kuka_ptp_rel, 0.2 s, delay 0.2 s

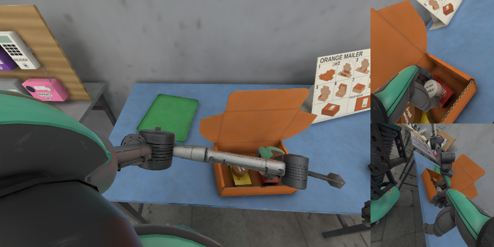R joints 7 59 -5 96 108 -85 -81, 381 -311 132, 0 20 -98, 3 98 20, 57, tips 15 11 124, 21 83 125, 4 83 125, -13 84 122, -27 86 109. L joints 46 8 -74 90 6 -92 85, 453 -59 49, 0 1 -100, -97 -25 -1, 42, tips 15 -20 124, 21 -76 125, 4 -77 125, -12 -71 122, -27 -74 110. Torso joints 326. Base. Head 33 46. Camera 89 43 581, 55 38 -74, 54 -84 -3

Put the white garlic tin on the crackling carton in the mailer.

R: GRIP(57.3)
L: GRIP(46.6)
L: SET_thumb({thumb_x -0.1, thumb_y 1.6, thumb_z 0.0})
L: SET_index({index_x -0.2, index_y -1.4, index_z 0.2})
L: SET_middle({middle_x 0.2, middle_y -1.3, middle_z 0.0})
L: SET_ring({ring_x 0.0, ring_y -2.1, ring_z 0.0})
L: SET_little({little_x 0.0, little_y -2.1, little_z 0.0})
